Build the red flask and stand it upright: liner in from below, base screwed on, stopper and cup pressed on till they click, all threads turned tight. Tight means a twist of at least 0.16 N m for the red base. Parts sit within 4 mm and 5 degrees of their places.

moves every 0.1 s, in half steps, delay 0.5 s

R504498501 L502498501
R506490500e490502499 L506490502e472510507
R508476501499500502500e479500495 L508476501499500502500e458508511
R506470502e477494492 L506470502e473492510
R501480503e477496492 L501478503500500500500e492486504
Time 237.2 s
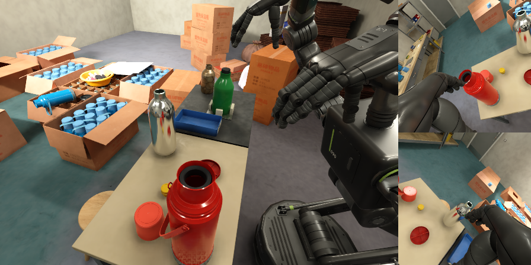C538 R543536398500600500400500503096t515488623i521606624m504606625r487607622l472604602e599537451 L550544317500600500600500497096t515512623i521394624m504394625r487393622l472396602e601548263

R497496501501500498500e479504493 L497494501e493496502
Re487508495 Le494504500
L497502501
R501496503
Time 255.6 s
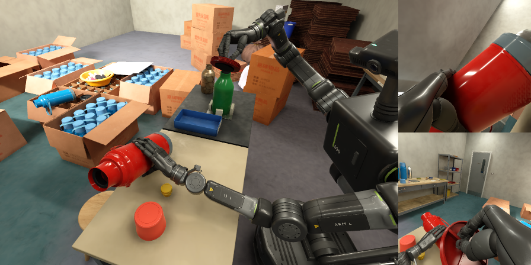C538 R528555421465577446408462505000t517538624i522553626m506551625r488549621l473549609e614569495 L454637374410540519528584454096t501503623i521373611m504374614r488374610l472381590e576643325

R513484475503486516500 L575434480532508488500
R510488478502488513500 L566448481524508492500
R507490479502490511500 L555458481522506493500
R507488479503492510500e497494497 L550460479520504492500
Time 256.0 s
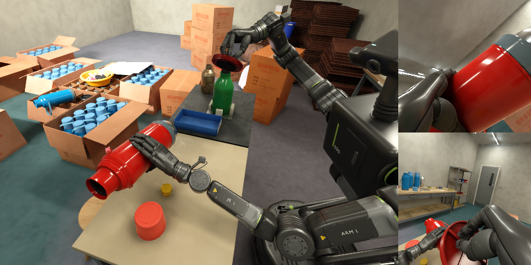C538 R530553416463574443413451494000t517538624i522553626m506552625r488549621l473549609e614571496 L459624371415543531536590475096t500504622i522373611m504374614r488375610l472381590e574642309

R509488480501492509500 L549466481519504494500
R509488480501492509500 L551468482519504494500
R507490479503492510500 L551470482519504494500
R507492479503492510500 L549470481517504493500
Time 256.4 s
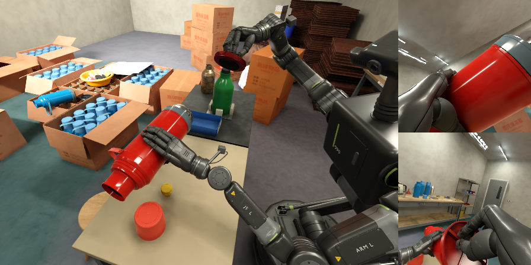C538 R531550411460570441421441484000t517538624i522553626m506552625r488549621l473549609e613572496 L474612367422543545544589491096t499504622i521374611m504374614r487375610l472381590e577643295

R507492479501492509500 L546474482517504493500
R507492481501494509500 L546476484520504492500e516508484
R507492481503494510500 L543478485520504492500
R507492481503492510500 L541478485517504493500
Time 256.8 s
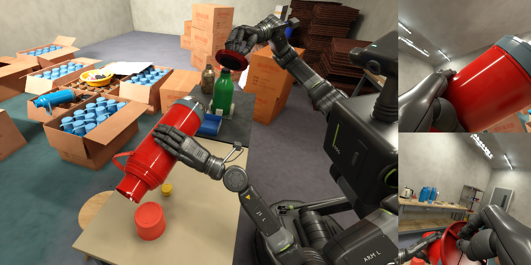C538 R533548407459568439426436478000t517538624i522553626m506552625r488549621l473549609e612571495 L485606364426541553549587502096t498504622i521374611m504374614r487375610l472380590e580645289

R507494481503492510500 L539482486517504493500
R505496480502492511500 L537482485520504492500
R504498478504490514500 L538484488525506490500
R504500478503488516500 L536484487527506488500
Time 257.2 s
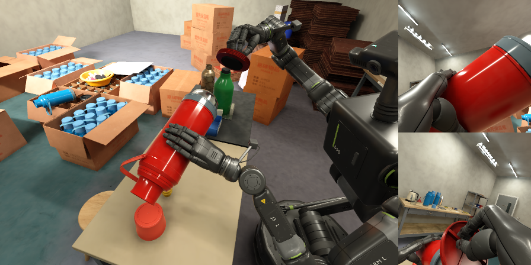C538 R533547403458566438432432474000t517538624i522553626m506552625r488549621l473549609e611571494 L495601361429538560554583511096t498504622i521374611m504374614r487375610l472380590e584648285

R502504482504488514500 L530486494525506490500
R502504488503492510500 L517490495519504494500
R503502492502496505500 L509494499510504497500
R503498497
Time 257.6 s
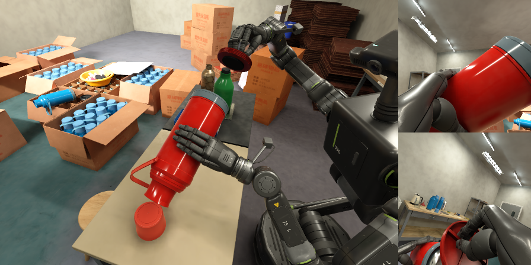C538 R534546399457564437439428468000t517538624i522553626m506552625r488549621l473549609e609571494 L503598358433534566560578520096t498504622i521374611m503374614r487375610l472380590e588651283

hold
hold
R495516479
R484534461
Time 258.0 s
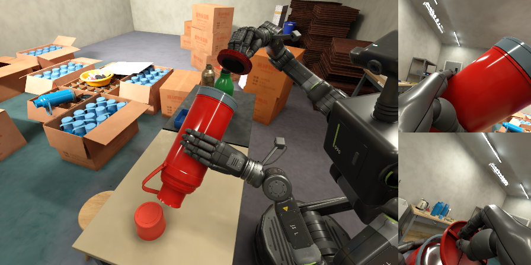C538 R534547396456562435449423462000t517538624i522553626m506552625r488549621l473549609e607573493 L509596357439526574566568531096t498504622i521374611m503374614r486375610l472380590e591655285

R477548445
R475548445502500501500e466492475
R479544452e468494476
R482534462
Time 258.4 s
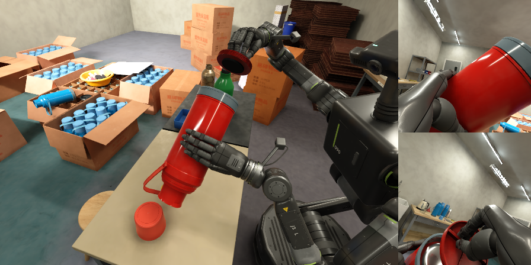C538 R534547396455562435449423461000t517538624i522553626m506552625r488549621l473549609e607573493 L509596357439526575567567531096t498504622i521374611m503374614r486375610l472380590e591655285

R487528472
R488522479
R491516482
R493512485
